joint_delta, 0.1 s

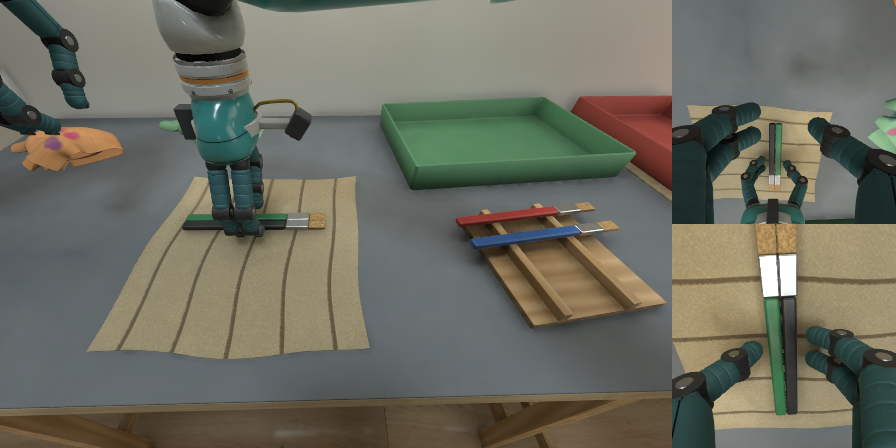R joints 80 3 -70 55 71 -84 -115, 452 107 24, -4 0 -100, -100 -1 4, 36, tips 0 -27 146, 12 26 147, -12 26 147. L joints 80 70 -73 101 -88 82 48, 464 277 155, 0 -1 -100, 100 0 0, 39, tips 0 29 145, 12 -27 146, -12 -27 146. Torso joints 485. Base. Head 0 45. Camera 190 0 264, 71 0 -71, 0 -100 0

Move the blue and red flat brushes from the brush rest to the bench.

R506505505511504491505502t500499500i500501500m500501499 L500500500500500500500501t500500500i500500500m500500500 B500500500 E499499
